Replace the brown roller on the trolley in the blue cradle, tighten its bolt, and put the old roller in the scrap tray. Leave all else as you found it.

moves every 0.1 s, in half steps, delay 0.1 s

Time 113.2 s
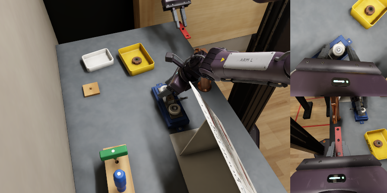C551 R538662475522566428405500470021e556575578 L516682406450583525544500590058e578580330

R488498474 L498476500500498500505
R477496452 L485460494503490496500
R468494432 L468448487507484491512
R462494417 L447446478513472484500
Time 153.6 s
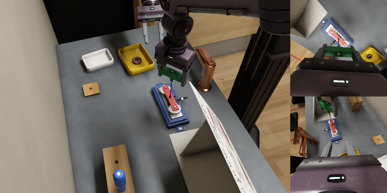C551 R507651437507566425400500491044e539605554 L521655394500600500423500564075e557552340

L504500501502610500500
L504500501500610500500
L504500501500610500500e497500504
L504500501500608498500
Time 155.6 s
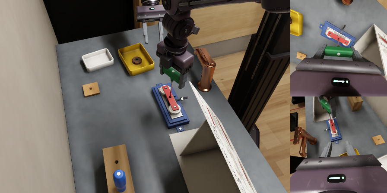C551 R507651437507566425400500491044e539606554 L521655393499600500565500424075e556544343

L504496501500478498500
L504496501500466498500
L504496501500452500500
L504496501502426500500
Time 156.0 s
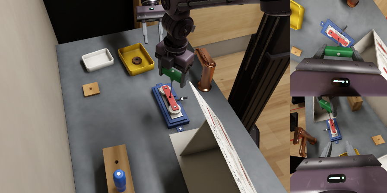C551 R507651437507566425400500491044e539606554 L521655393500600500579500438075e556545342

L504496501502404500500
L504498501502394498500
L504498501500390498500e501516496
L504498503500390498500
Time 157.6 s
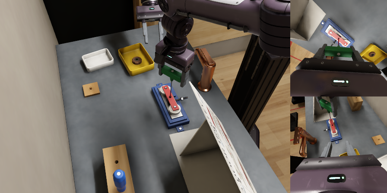C551 R507651437507566425400500491044e539606554 L521655394500600500411500546075e560560337

L502498500500390500500
L502498502500390500500
Re497504495 L502500500500390500500e498500502
L502500500502390498500e498490502
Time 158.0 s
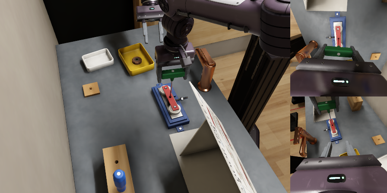C551 R507651437507566425400500491044e539605554 L521655394500600500406500465075e560560337

L502498500502390500500
Re498502498 L502498500500390500500e500508500
L502498500500396500500e498492502
L502504500500422500500
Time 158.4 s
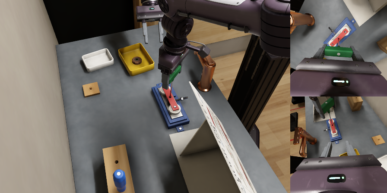C551 R507651437507566425400500491044e539606554 L521655394500600500453500411075e560560337

L504508501500458500500
L504506501500516500500e495496503
L502506500500570500500
L502506500500594498500
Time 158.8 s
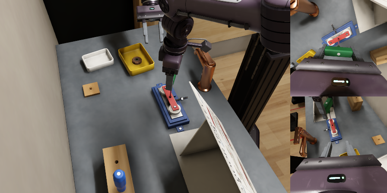C551 R508651437507566425400500491044e539606554 L521655394500600500464500407075e559559338

L502506500500592500500e493490507
L504506501500560500500
hold
L504506501500508500500
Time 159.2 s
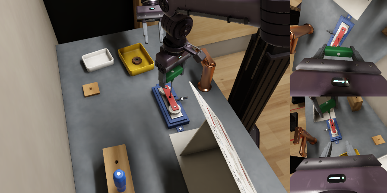C551 R507651437507566425400500491044e538606554 L521655394500600500423500436075e559556338

hold
L504506501502510500500
L504506501502546500500
L504506501500586500500
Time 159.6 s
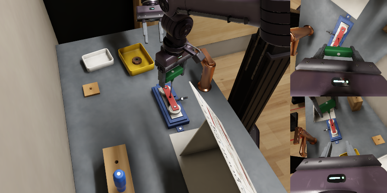C551 R507651437507566425400500491044e539606554 L521655394500600500415500447075e559556338

L504506503500604500500e491486509
L504506503500608500500
L504506501500608500500
L504506501502606500500e495484507
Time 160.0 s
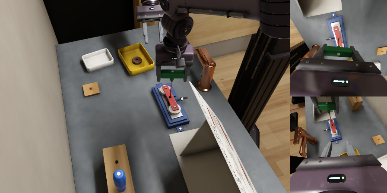C551 R507651437507566425400500491044e539606554 L521655394500600499402500522075e557553340

L504506501502606498500
L504506503500608500500
L506506503500610500500
L504506501502610500500e497500504
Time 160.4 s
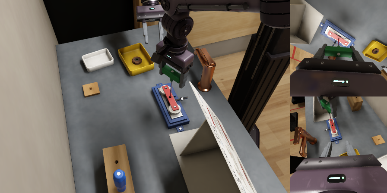C551 R507651437507566425400500491044e539606554 L521655394500600499437500578075e557549341

L504506501502610500500
L506506501502610500500e497500504
L506506501500608500500e498512500
L504506501500608498500
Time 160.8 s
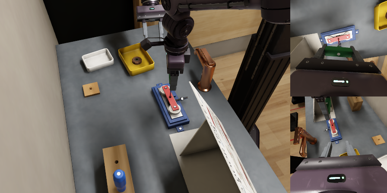C551 R507651437507566425400500491044e539606554 L521655394500600499522501598075e557549341

L504506501502606498500
L504506501502600500500e503510496
L506506501500568500500
hold
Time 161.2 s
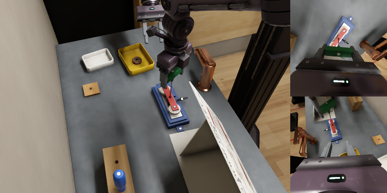C551 R507651437507566425400500491044e539606554 L521655394500600500573500568075e557549341

hold
hold
L504502501502518498500
L504496501502538498500
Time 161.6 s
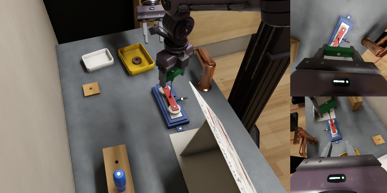C551 R507651437507566425400500491044e539606554 L521655394500600499578501562075e557549341

L506496501500564498500
L506496501500586500500
L504496501500596500500
L504498501500598498500
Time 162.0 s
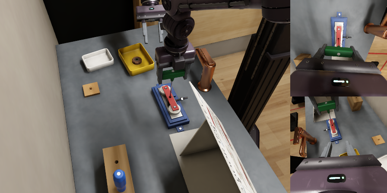C551 R507651437507566425400500491044e539606554 L521655393499600500599501514075e557547341

L502498500500598498500e493498507
L502498500500594498500
L504496501500572498500
L504494501500550500500
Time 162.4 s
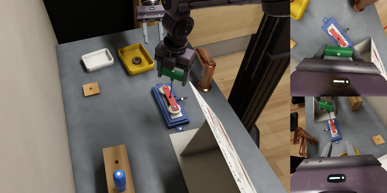C551 R507651437507566425400500491044e539606554 L521655393500600500584500446075e557545342

L504492501500540500500
L502492500500534500500
L500496500500520500500
hold
